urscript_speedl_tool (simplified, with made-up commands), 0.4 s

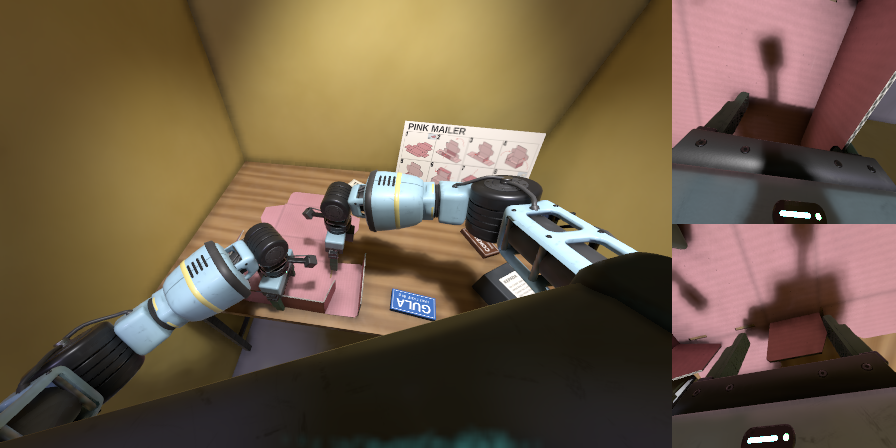R 4 570 376, -1 100 0, 17 0 99, 100. L -139 591 264, 3 100 -3, -16 -2 -99, 91. Base. Camera 607, 0 76 65, 100 0 0

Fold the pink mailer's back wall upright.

right: speedl(in_tool([0.000, -0.055, -0.057, 0.02, -0.01, 0.00]), a=5)
right: rq_move(23)
left: speedl(in_tool([0.000, 0.000, 0.000, 0.00, 0.00, 0.00]), a=5)
left: rq_move(42)
set_base([0.000, 0.000, 0.000])
